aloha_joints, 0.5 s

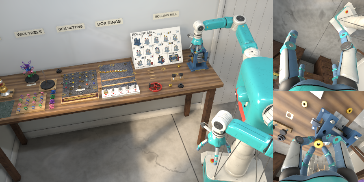R joints 80 103 -75 103 -73 89 15, 380 -513 175, -2 0 -100, -100 -5 1, 30, tips 0 -22 123, 22 0 123, 0 22 123, -22 0 123. L joints 124 104 -108 117 -68 92 -57, 347 431 227, 1 0 -100, 0 -100 0, 126, tips 0 73 123, 73 0 123, 0 -73 123, -73 0 123. Torso joints 416. Base. Camera 579 1159 1252, 13 -73 -67, -99 -13 -5
[2.163, 1.818, -1.893, 2.048, -1.187, 1.604, -0.992, 1.00, 0.000, 0.073, 0.123, 0.073, 0.000, 0.123, 0.000, -0.073, 0.123, -0.073, 0.000, 0.123, 1.402, 1.806, -1.311, 1.798, -1.275, 1.555, 0.256, 0.24, 0.000, -0.022, 0.123, 0.022, 0.000, 0.123, 0.000, 0.022, 0.123, -0.022, 0.000, 0.123, 0.416, 0.000, 0.000, 0.000]

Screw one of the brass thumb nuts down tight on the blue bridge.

[2.163, 1.818, -1.893, 2.048, -1.187, 1.604, -0.992, 1.00, 0.000, 0.073, 0.123, 0.073, 0.000, 0.123, 0.000, -0.073, 0.123, -0.073, 0.000, 0.123, 1.342, 1.798, -1.241, 1.788, -1.279, 1.574, -0.838, 0.24, 0.000, -0.021, 0.123, 0.022, 0.000, 0.122, 0.000, 0.023, 0.123, -0.022, 0.000, 0.123, 0.416, 0.000, 0.000, 0.000]
